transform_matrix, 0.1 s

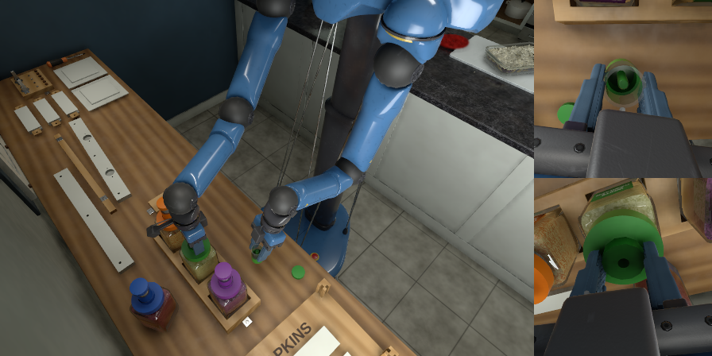R 650 65 1051, 1 0 -100, 13 99 0, 41. L 517 188 1003, 33 -7 -94, -19 -98 0, 36. Base. Camera 808 523 1913, -43 -45 -78, -73 68 1
right matrix: -0.991 0.132 0.005 0.650 0.132 0.991 -0.001 0.065 -0.005 0.000 -1.000 1.051; gripper: 0.041
left matrix: 0.922 -0.194 0.334 0.517 -0.181 -0.981 -0.068 0.188 0.341 0.002 -0.940 1.003; gripper: 0.036
base: 0.000 0.000 0.000

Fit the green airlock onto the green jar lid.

right matrix: -0.823 0.568 0.004 0.650 0.567 0.823 -0.004 0.064 -0.005 -0.001 -1.000 1.049; gripper: 0.026
left matrix: 0.923 -0.192 0.334 0.517 -0.181 -0.981 -0.066 0.213 0.340 0.000 -0.940 1.003; gripper: 0.023
base: 0.000 0.000 -0.001
